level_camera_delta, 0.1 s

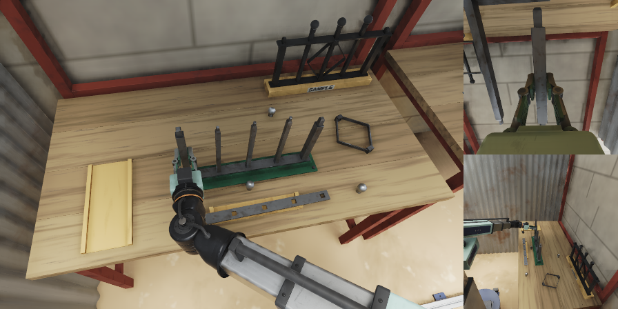R -106 602 365, -18 26 95, -98 -1 -19, 19. Base. Camera 761, 2 85 52, 100 -3 0

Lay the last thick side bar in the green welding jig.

R500500500500500500481
